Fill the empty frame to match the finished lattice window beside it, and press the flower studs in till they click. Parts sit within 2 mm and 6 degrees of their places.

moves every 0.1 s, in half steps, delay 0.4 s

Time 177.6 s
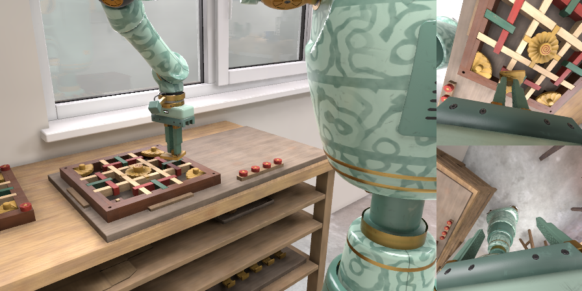C520 R636540507500600500600500498110e705483489 L467592484500600500421500561013e453489435

L436500395500536500500e520474438
L444508410500532502500e517488453
L457518430500526502500
L472522455500518500500
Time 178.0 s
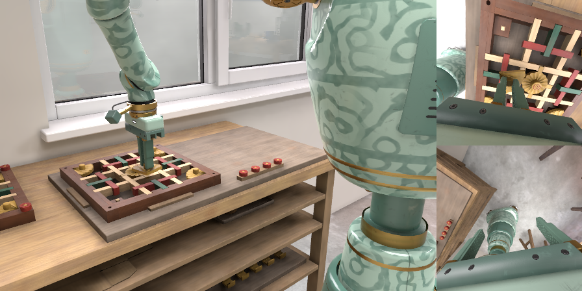C520 R636540507500600500600500498110e705483489 L453592460500600500440499580013e455481416

L486520481
L496510496
L500502498
hold
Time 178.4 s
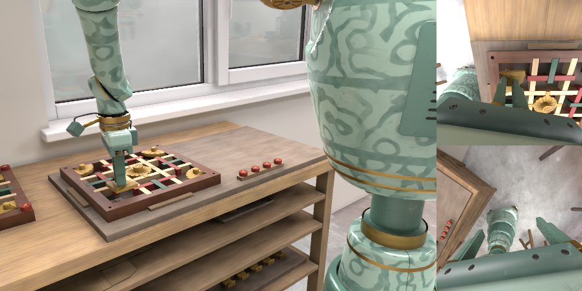C520 R636540507500600500600500498110e705483489 L442594441499600500459499591013e458478407

hold
hold
hold
L502500500
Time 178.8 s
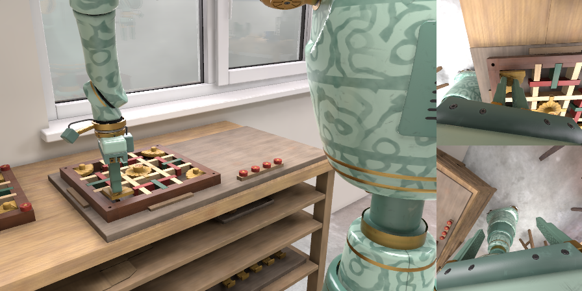C520 R636540507500600500600500498110e705483489 L441597440499600500461499592013e458479407

L504502500
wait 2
L500498500
hold
L500500502500502500500
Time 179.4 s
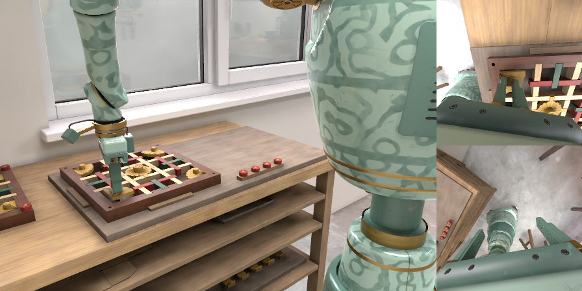C520 R636540507500600500600500498110e705483489 L441597440499600500461499592013e458479407

L502504504
L502508504
L500510502
L500510498
L499506494
L499504494
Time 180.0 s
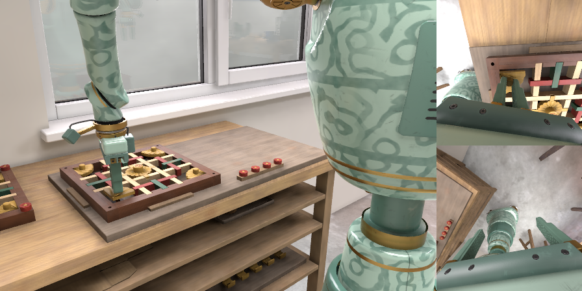C520 R636540507500600500600500498110e705483489 L441597441499600500461499592013e458479408

L500506498
L500508500
L500508500
hold
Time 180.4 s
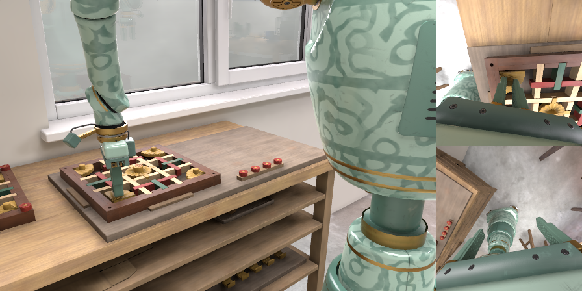C520 R636540507500600500600500498110e705483489 L441599440499600500462499592013e457481409

hold
L500500500
hold
hold
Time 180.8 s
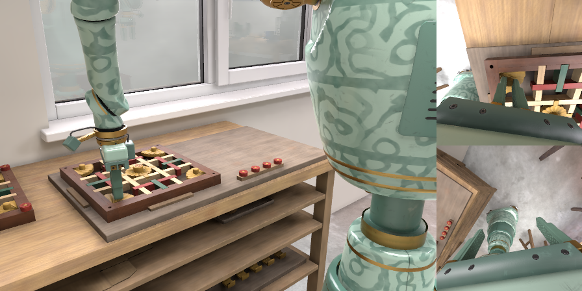C520 R636540507500600500600500498110e705483489 L441601440499600500462499592013e457481410

hold
L500500500500500500526
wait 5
L500496498
L502488498
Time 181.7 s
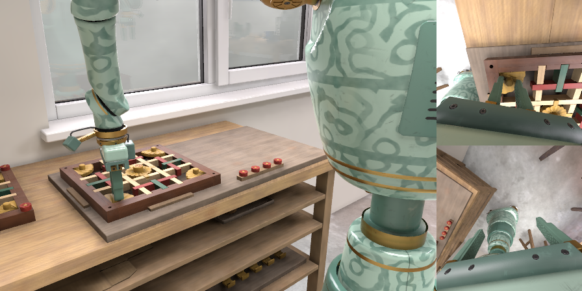C520 R636540507500600500600500498110e705483489 L441601440499600500462499592038e457481411

L508480503
L523476512500502502500
L548478525
L579486540500504500500e500500504
L599496554500504498500e492514517
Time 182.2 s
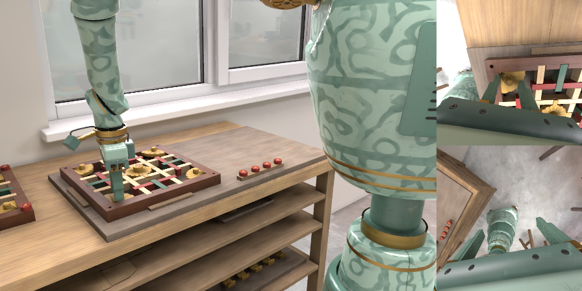C520 R636540507500600500600500498110e705483489 L441600440499600500461499592039e457481410

L609498559500504500500e489526531
L611498559500504500500e485528547
L611498559500504500500e484528567
L613498559500504498500
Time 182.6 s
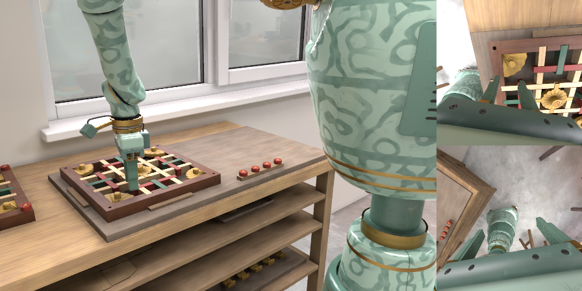C520 R636540507500600500600500498110e705483489 L452596446499600500463499593039e457478409

L613500559500504498500
L613500559500504500500
L613500559
L605500554500502500500
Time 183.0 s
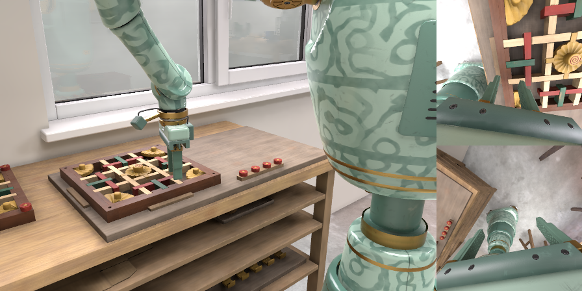C520 R636540507500600500600500498110e705483489 L475595459498600500467499594039e454484419

L590506547500504498500
L567512535e530528585
L536518518e523518554
L515516508500500500500
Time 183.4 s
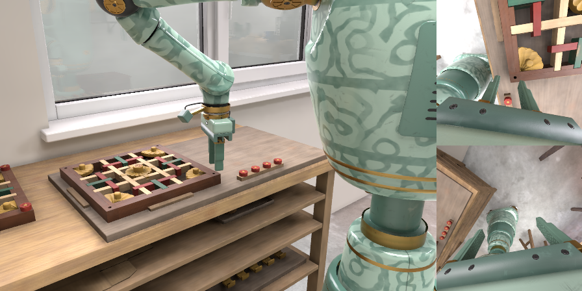C520 R636540507500600500600500498110e705483489 L500596473499600500469499595039e454494443

L504510500
hold
hold
hold
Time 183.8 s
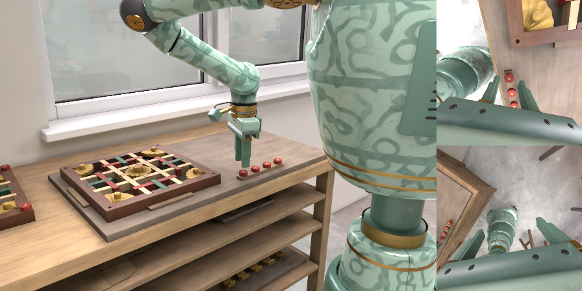C520 R636540507500600500600500498110e705483489 L515598481499600501471499596039e460501462

hold
L498498498
hold
hold
hold
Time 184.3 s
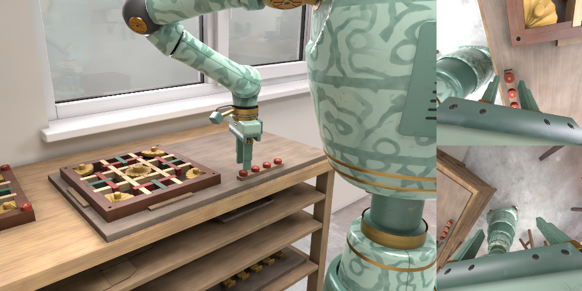C520 R636540507500600500600500498110e705483489 L516600481499600500471499596039e460502463

L500510500
L500522500
L502526500
L502524498
L500516500
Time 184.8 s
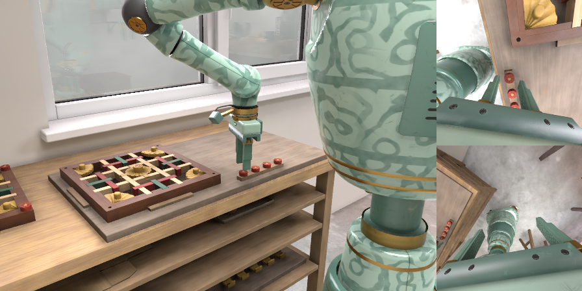C520 R636540507500600500600500498110e705483489 L516600481499600500471499596039e460502463

L500506500498500500461
L500502500
hold
hold
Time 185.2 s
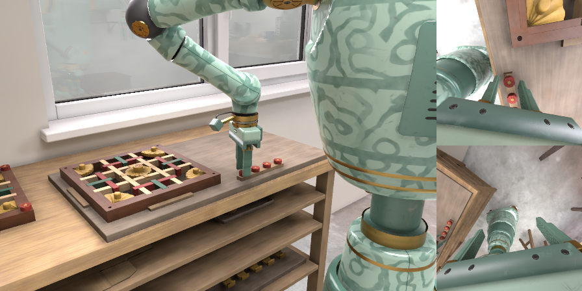C520 R636540507500600500600500498110e705483489 L516605481499600500471499596039e462505465

L500498498
L500488498
L498474500
L494460497
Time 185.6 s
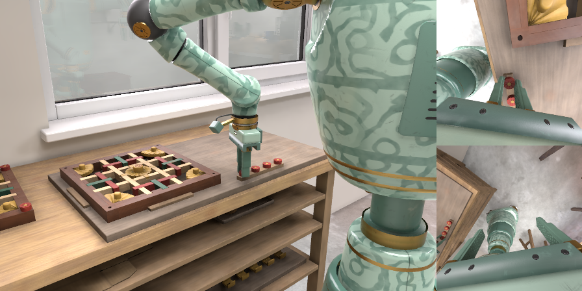C520 R636540507500600500600500498110e705483489 L516606481499600500471500596022e462505465

L484450494
L455452484
L424462471
L402478456
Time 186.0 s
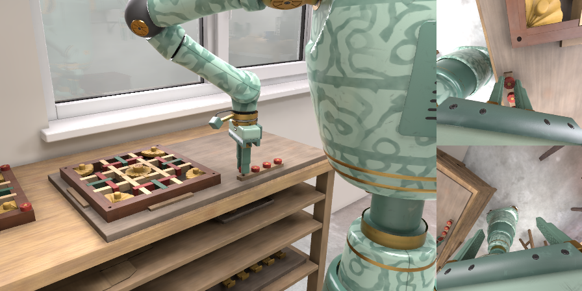C520 R636540507500600500600500498110e705483489 L515602481499600500471500596022e461504464

L388492449502500500500
L387500443
L389500439e507458388
L392500433e516464401
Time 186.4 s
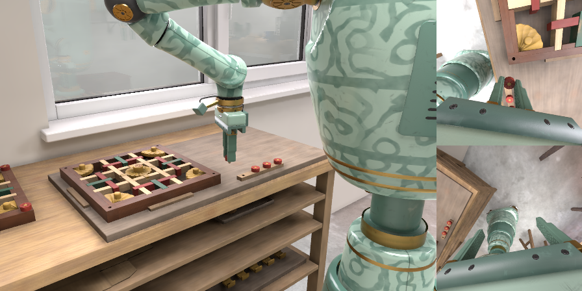C520 R636540507500600500600500498110e705483489 L503593476499600500471500596022e455496449

L394500430e518460417
L397502424e520464434
L401502420e519464452
L406500417e518470462
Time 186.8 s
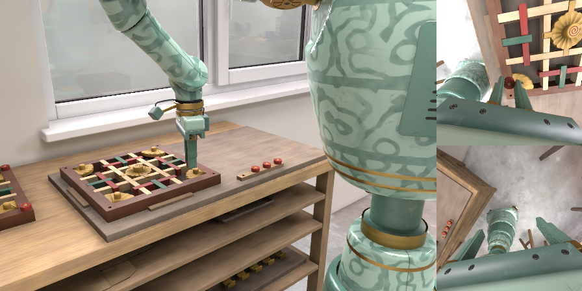C520 R636540507500600500600500498110e705483489 L479592463499600500471499596022e454486422

L408500417e515478469
L419510422500502500500e510496477
L438518434e506510484
L462522458e501516492
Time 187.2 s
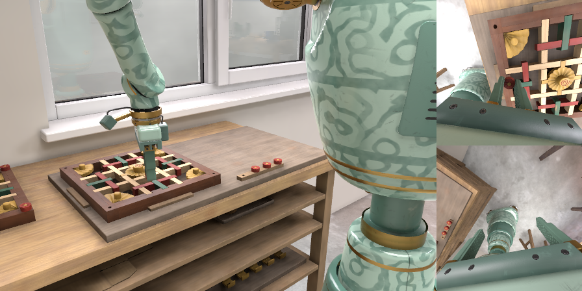C520 R636540507500600500600500498110e705483489 L457592446499600500471499596022e458478407

L484520482
L494512495
hold
hold
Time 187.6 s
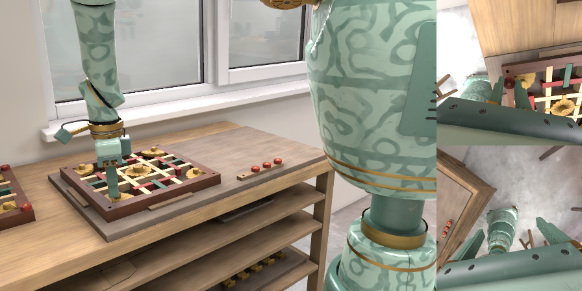C520 R636540507500600500600500498110e705483489 L441595430499600500471499596022e461476402

hold
hold
L502500500
L504500500
hold
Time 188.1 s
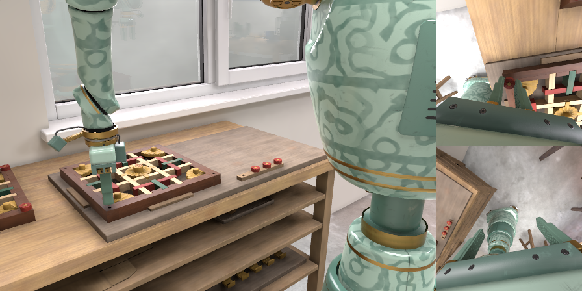C520 R636540507500600500600500498110e705483489 L440597428499600500472500596022e460478402

hold
hold
L500502498
L500506498
L500508498
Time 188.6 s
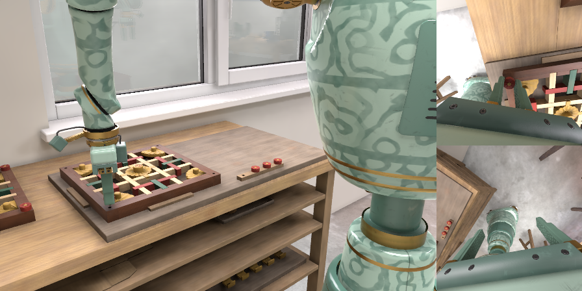C520 R636540507500600500600500498110e705483489 L440597429499600500472500596022e460478402

L500508500
L500508500
L502508500
hold
hold
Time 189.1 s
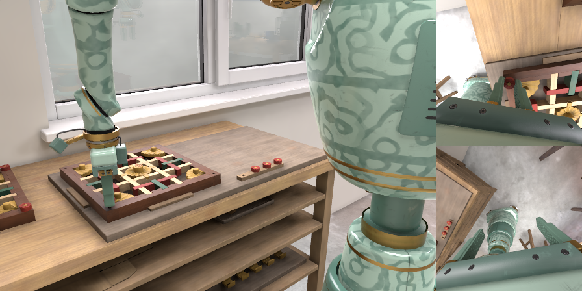C520 R636540507500600500600500498110e705483489 L440599428499600500472500596022e460479403

hold
L502506500
L502510500
L502510500
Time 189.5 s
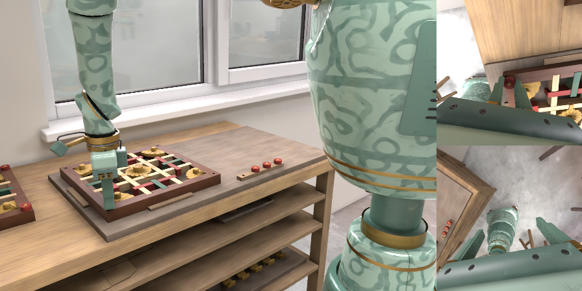C520 R636540507500600500600500498110e705483489 L440600428499600500472499596022e459480404

L502512500
L502512500
L502514500
hold
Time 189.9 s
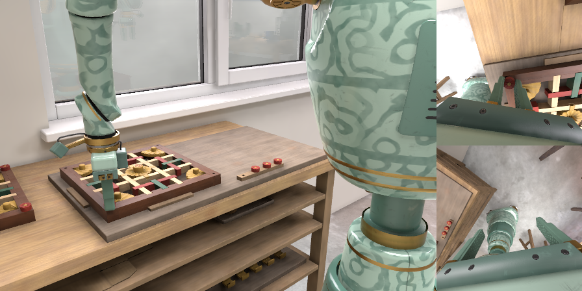C520 R636540507500600500600500498110e705483489 L440601428499600500472500596022e459480404

hold
L502506500
L502500500500500500517
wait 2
L500498500
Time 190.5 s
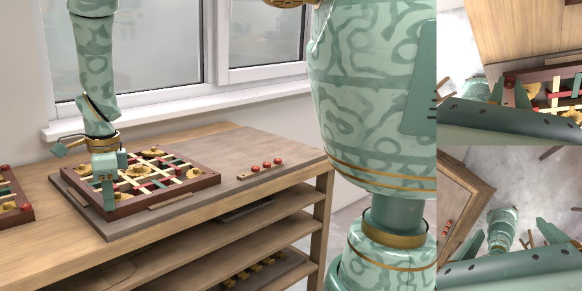C520 R636540507500600500600500498110e705483489 L440601428498600500472499596022e459480404

L500496500
L500488500
L504480502
L521476512500496500500
